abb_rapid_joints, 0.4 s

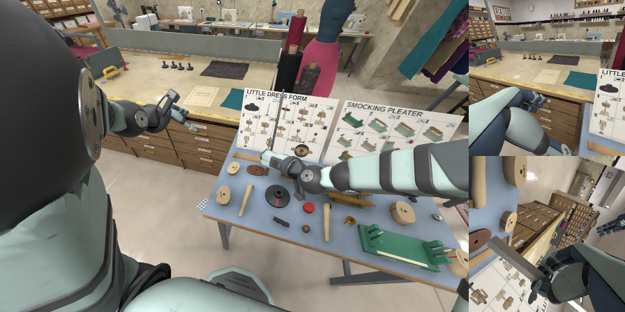R joints 141 8 21 124 -24 33 -116, 524 1 192, 86 5 -50, -5 100 1, 8, tips 13 28 104, 20 49 105, 7 49 106, -8 36 47. L joints 170 -21 -42 134 -45 8 50, 482 264 321, 51 -50 -70, -71 -71 0, 81, tips 13 10 103, 18 -89 104, 3 -89 105, -11 -90 102. Torso joints 734. Base. Head 15 49. Camera 134 27 614, 63 17 -75, 27 -96 0
T_ROB_R: MoveAbsJ [141.2,8.5,21.1,124.1,-23.5,32.6,-116.0], vmax, fine, tool0;
T_ROB_R: g_MoveTo 8.4;
T_ROB_R: Set_thumb [13.3,28.0,104.2];
T_ROB_R: Set_index [19.7,49.1,104.7];
T_ROB_R: Set_middle [6.6,48.9,105.6];
T_ROB_R: Set_ring [-8.3,36.3,46.7];
T_ROB_L: MoveAbsJ [170.2,-20.8,-41.6,134.2,-44.6,8.4,49.8], vmax, fine, tool0;
T_ROB_L: g_MoveTo 80.6;
T_ROB_L: Set_thumb [12.6,10.3,103.3];
T_ROB_L: Set_index [17.7,-89.0,104.3];
T_ROB_L: Set_middle [3.3,-89.5,105.3];
T_ROB_L: Set_ring [-10.5,-90.1,102.1];
Set_torso [733.7];
Set_base [0.0,0.0,0.0];
Set_head [15.5,48.6];

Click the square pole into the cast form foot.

T_ROB_R: MoveAbsJ [140.5,7.4,21.6,122.5,-22.6,32.1,-114.7], vmax, fine, tool0;
T_ROB_R: g_MoveTo 0.0;
T_ROB_R: Set_thumb [13.7,51.5,93.8];
T_ROB_R: Set_index [17.9,39.2,100.7];
T_ROB_R: Set_middle [4.6,35.8,98.7];
T_ROB_R: Set_ring [-8.3,35.5,47.4];
T_ROB_L: MoveAbsJ [168.7,-19.3,-41.8,132.9,-44.4,8.6,49.6], vmax, fine, tool0;
Set_base [-46.7,-63.5,0.0];
